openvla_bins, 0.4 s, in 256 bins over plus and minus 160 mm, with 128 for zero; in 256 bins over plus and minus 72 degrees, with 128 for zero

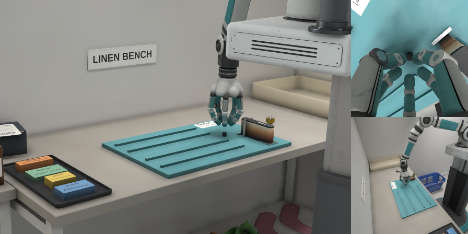R 165 12 1947, -3 96 26, 48 25 -84, 26, tips 0 -21 147, 20 -7 147, 12 17 147, -12 17 147, -20 -6 147. Camera 596, 3 -96 -27

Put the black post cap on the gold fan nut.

128 148 133 128 128 128 42 128 128 128 128 128 128 128 128 128 128 128 128 128 128 128
